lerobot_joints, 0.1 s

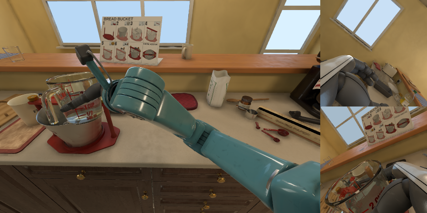R joints 68 11 -43 128 17 -101 126, 512 13 280, 46 81 -37, 83 -54 -15, 94, tips 13 -7 124, 19 104 125, 3 99 126. L joints 70 76 -31 133 22 -97 149, 509 443 380, 99 0 -15, 0 -100 1, 50, tips 15 -14 124, 24 -79 125, 6 -79 125. Torso joints 281. Base. Head -27 35. Camera 158 -40 454, 73 -37 -57, -45 -89 0
{"right_j1.pos": 68.3, "right_j2.pos": 11.3, "right_j3.pos": -43.4, "right_j4.pos": 128.0, "right_j5.pos": 17.1, "right_j6.pos": -101.5, "right_j7.pos": 126.0, "right_grip.pos": 98, "right_thumb_x.pos": 13.0, "right_thumb_y.pos": -7.5, "right_thumb_z.pos": 124.0, "right_index_x.pos": 19.3, "right_index_y.pos": 103.5, "right_index_z.pos": 124.5, "right_middle_x.pos": 2.7, "right_middle_y.pos": 99.1, "right_middle_z.pos": 125.7, "left_j1.pos": 69.8, "left_j2.pos": 76.5, "left_j3.pos": -30.6, "left_j4.pos": 133.1, "left_j5.pos": 21.9, "left_j6.pos": -97.3, "left_j7.pos": 148.8, "left_grip.pos": 52, "left_thumb_x.pos": 15.3, "left_thumb_y.pos": -14.5, "left_thumb_z.pos": 124.3, "left_index_x.pos": 23.6, "left_index_y.pos": -79.1, "left_index_z.pos": 125.1, "left_middle_x.pos": 6.4, "left_middle_y.pos": -79.2, "left_middle_z.pos": 125.1, "t1.pos": 280.8, "forward.pos": 0.0, "left.pos": 0.0, "turn_left.pos": 0.0, "pan.pos": -26.8, "tilt.pos": 34.5}

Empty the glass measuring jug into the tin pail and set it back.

{"right_j1.pos": 74.6, "right_j2.pos": 8.5, "right_j3.pos": -52.5, "right_j4.pos": 121.4, "right_j5.pos": 17.7, "right_j6.pos": -99.5, "right_j7.pos": 136.7, "right_grip.pos": 82, "right_thumb_x.pos": 18.4, "right_thumb_y.pos": 36.4, "right_thumb_z.pos": 125.1, "right_index_x.pos": 19.0, "right_index_y.pos": 76.4, "right_index_z.pos": 128.6, "right_middle_x.pos": 4.5, "right_middle_y.pos": 80.8, "right_middle_z.pos": 125.6, "left_j1.pos": 69.7, "left_j2.pos": 76.7, "left_j3.pos": -30.4, "left_j4.pos": 133.3, "left_j5.pos": 22.0, "left_j6.pos": -97.2, "left_j7.pos": 148.9, "left_grip.pos": 52, "left_thumb_x.pos": 15.4, "left_thumb_y.pos": -14.7, "left_thumb_z.pos": 124.3, "left_index_x.pos": 23.6, "left_index_y.pos": -79.3, "left_index_z.pos": 125.1, "left_middle_x.pos": 6.3, "left_middle_y.pos": -79.2, "left_middle_z.pos": 125.1, "t1.pos": 280.8, "forward.pos": 0.1, "left.pos": 0.2, "turn_left.pos": 0.0, "pan.pos": -26.7, "tilt.pos": 34.6}
